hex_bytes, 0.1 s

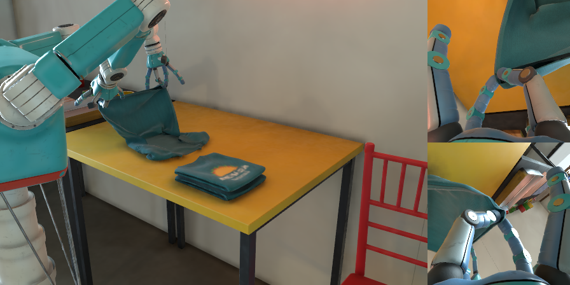R -376 362 1352, -39 64 66, -33 -77 55, 0, tips 0 -6 122, 75 0 122, 0 7 121, -75 0 122. L -189 364 1575, 24 97 4, -32 12 -94, 0, tips 0 7 122, 75 0 122, 0 -7 121, -76 0 122. Base. Camera 534, 0 36 93, 100 1 0

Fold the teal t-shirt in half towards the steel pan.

82181884F7C6802809FFF8008008008008008008008008008008008007A77E980F800800800FFF800800800800800800800800800800800800800800800
